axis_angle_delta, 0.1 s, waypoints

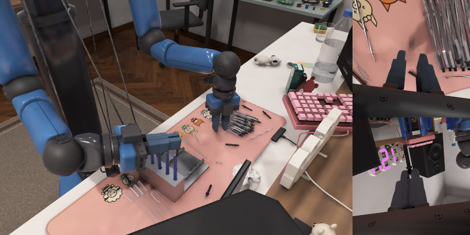R 527 -97 967, 51 85 -14, -86 51 1, 4. L 483 186 794, 4 -2 -100, 56 83 0, 22. Base. Camera 792 -404 1375, -50 58 -64, 76 65 1

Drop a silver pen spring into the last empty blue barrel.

right position: -0.4 0.0 -0.2; rotation: -0.25 -0.60 0.76 1.0; gripper: 0.1
left position: 0.0 -0.1 0.0; rotation: -0.64 -0.41 -0.66 0.1
base: 0.0 0.0 0.0
